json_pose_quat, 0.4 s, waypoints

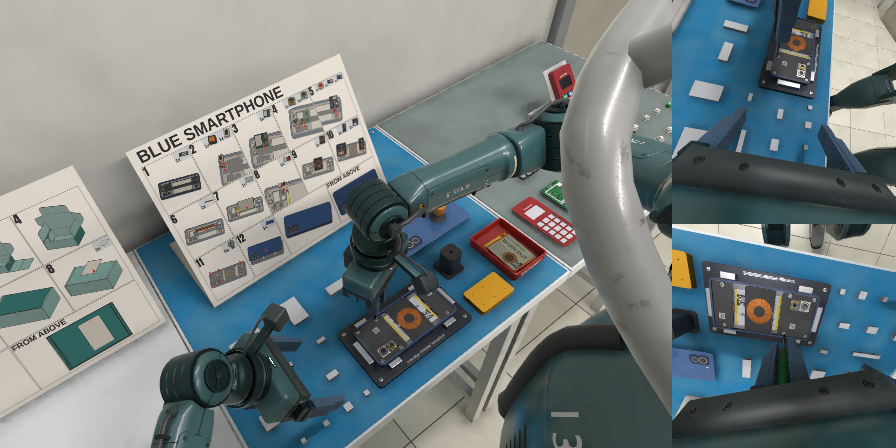R 396 -134 883, 1 0 -100, -14 99 0, 12. L 403 9 867, -16 -62 -76, -97 26 0, 100. Base. Camera 151 191 1525, 46 -48 -75, -77 -64 -7
{"right": {"position": [0.396, -0.134, 0.883], "rotation": [0.004, -0.069, 0.998, 0.000], "gripper": 0.012}, "left": {"position": [0.403, 0.009, 0.867], "rotation": [0.272, 0.573, -0.745, 0.209], "gripper": 0.100}, "base": [0.000, 0.000, 0.000]}

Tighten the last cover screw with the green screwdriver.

{"right": {"position": [0.395, -0.134, 0.881], "rotation": [-0.001, 0.384, 0.923, -0.002], "gripper": 0.000}}
